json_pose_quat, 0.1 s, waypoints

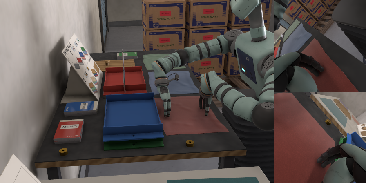R 540 127 837, -1 0 -100, 2 100 0, 50, tips 12 8 104, 18 70 105, 3 70 105. L 364 127 833, 0 0 -100, 2 100 0, 49, tips 12 -8 104, 18 -70 105, 3 -69 105. Base. Camera 725 1304 1444, -5 -92 -39, -100 6 -3
{"right": {"position": [0.540, 0.127, 0.837], "rotation": [0.003, -0.008, -1.000, 0.000], "gripper": 0.050, "thumb": [0.012, 0.008, 0.104], "index": [0.018, 0.070, 0.105], "middle": [0.003, 0.070, 0.105]}, "left": {"position": [0.364, 0.127, 0.833], "rotation": [0.001, 0.010, 1.000, -0.001], "gripper": 0.049, "thumb": [0.012, -0.008, 0.104], "index": [0.018, -0.070, 0.105], "middle": [0.003, -0.069, 0.105]}, "base": [0.000, 0.000, 0.000]}

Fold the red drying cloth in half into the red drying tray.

{"right": {"position": [0.540, 0.126, 0.836], "index": [0.017, 0.070, 0.105], "middle": [0.004, 0.071, 0.105]}, "left": {"position": [0.364, 0.127, 0.830], "rotation": [0.000, 0.011, 1.000, 0.000], "gripper": 0.051, "middle": [0.003, -0.072, 0.105]}}
